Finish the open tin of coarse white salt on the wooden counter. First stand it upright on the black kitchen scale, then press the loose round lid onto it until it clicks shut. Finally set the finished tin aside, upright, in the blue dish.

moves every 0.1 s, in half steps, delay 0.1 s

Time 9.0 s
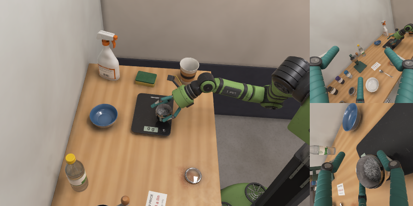C552 R511760446421560488518540590078e623740446 L586665299423510563563498578102e665718275

R453538564500522500500
R474544534500512500500
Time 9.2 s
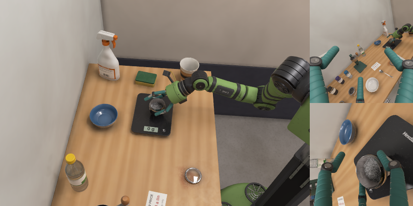C552 R506762454420560496526540588078e618740445 L586665299423510563563498578102e665718275

R489538516
R497526503502502501500
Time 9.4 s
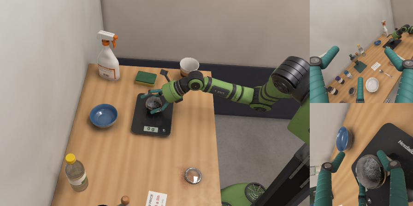C552 R504765457420560498529540587078e617741444 L586665299423510563563498578102e665718275

hold
hold
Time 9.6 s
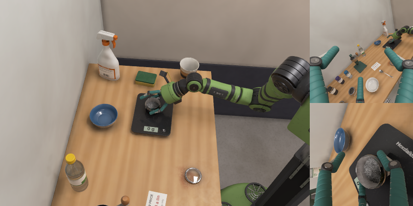C552 R503767457420560499529540587078e617741444 L586665299423510563563498578102e665718275

hold
hold
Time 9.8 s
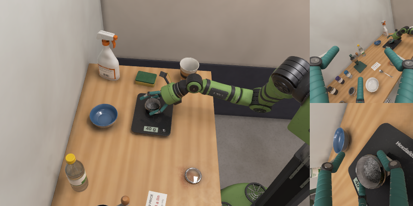C552 R503768457420560499529540587078e617741444 L586665299423510563563498578102e665718275

hold
R500502500500500500518
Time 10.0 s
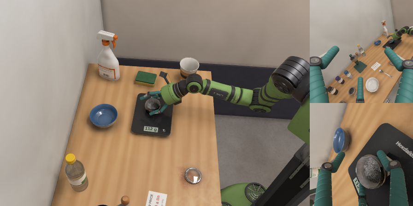C552 R503768457420560499529540587078e617741444 L586665299423510563563498578102e665718275

hold
R500500500
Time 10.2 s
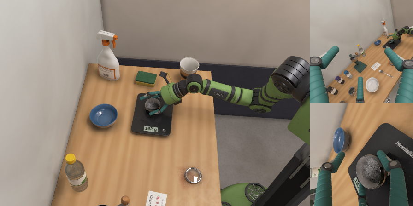C552 R503768457420560499529540587085e617741444 L586665299423510563563498578102e665718275

hold
R500498500498500499504
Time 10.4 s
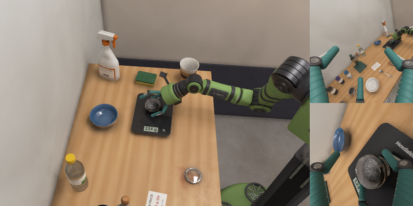C552 R503768457420560499529540587096e617741443 L586665299423510563563498578102e665718275

hold
R502496501
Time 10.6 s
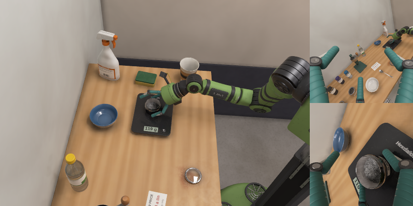C552 R503768457420560499529540587100e617741444 L586665299423510563563498578102e665718275

R504480501500500500500
R509458498
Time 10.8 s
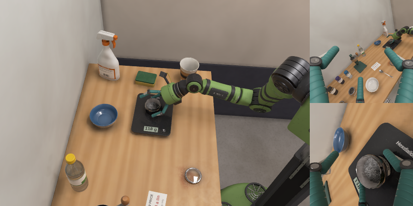C552 R504767457420560499529540587100e617741444 L586665299423510563563498578102e665718275

R518432486500496500500
R530418469500490500500
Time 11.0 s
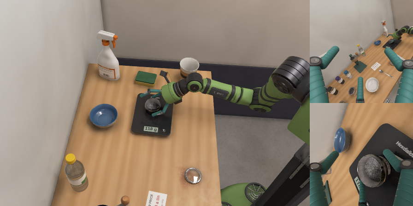C552 R504764457420560499529540587100e618741444 L586665299423510563563498578102e665718275

R549434437499478502500
R563462408499468502500
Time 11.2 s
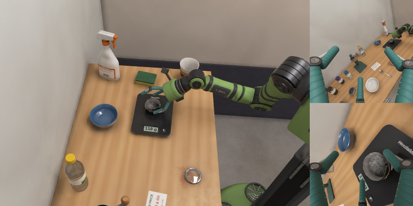C552 R506758454420560497527540588100e620740446 L586665299423510563563498578102e665718275

R574490384499460502500
R577502374499458502500
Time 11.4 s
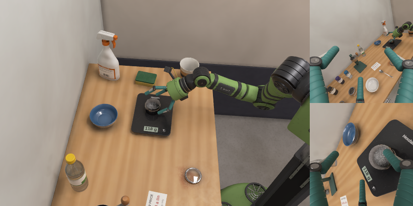C552 R511755447420560490519540590100e626739446 L586665299423510563563498578102e665718275

R578508370499458502500
R579512368499458502500
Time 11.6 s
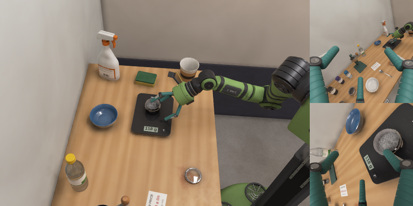C552 R517755438422559481509540591100e631738445 L586665299423510563563498578102e665718275

R579516368499458504500e567480492
R581518369497458503500
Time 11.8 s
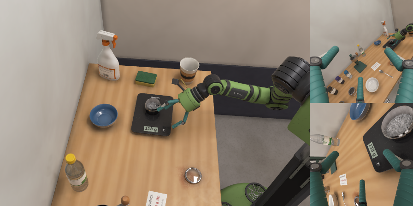C552 R524756428424559473499540592100e637737444 L586665299423510563563498578102e665718275

R580520371498456501500
R580520371498454501500
